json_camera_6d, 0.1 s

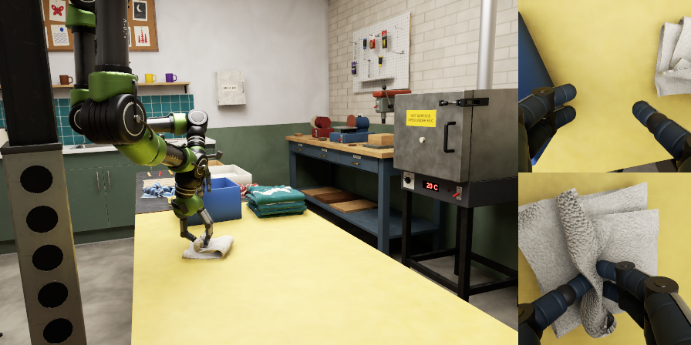R -161 200 1159, 44 89 13, 89 -41 -18, 4, tips 0 -20 143, 12 0 146, -12 2 147. L -189 62 1306, 14 97 20, -8 22 -97, 53, tips 0 35 145, 12 -34 147, -12 -35 147. Base. Camera 1227, -4 -98 -17
{"right": {"position": [-0.161, 0.200, 1.159], "rotation": [0.111, -0.197, 0.974, 0.893, -0.410, -0.184], "gripper": 0.004, "thumb": [0.000, -0.020, 0.143], "index": [0.012, 0.000, 0.146], "middle": [-0.012, 0.002, 0.147]}, "left": {"position": [-0.189, 0.062, 1.306], "rotation": [0.987, -0.116, -0.112, -0.085, 0.215, -0.973], "gripper": 0.053, "thumb": [0.000, 0.035, 0.145], "index": [0.012, -0.034, 0.147], "middle": [-0.012, -0.035, 0.147]}, "base": [0.000, 0.000, 0.000]}

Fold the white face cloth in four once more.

{"right": {"position": [-0.161, 0.201, 1.159], "rotation": [0.112, -0.194, 0.975, 0.892, -0.413, -0.185], "gripper": 0.000, "thumb": [0.000, 0.001, 0.135], "index": [0.012, -0.017, 0.136], "middle": [-0.012, -0.018, 0.135]}, "left": {"position": [-0.189, 0.062, 1.306], "rotation": [0.987, -0.116, -0.112, -0.085, 0.215, -0.973], "gripper": 0.052, "thumb": [0.000, 0.035, 0.145], "index": [0.012, -0.034, 0.147], "middle": [-0.012, -0.035, 0.146]}, "base": [0.000, 0.000, 0.000]}
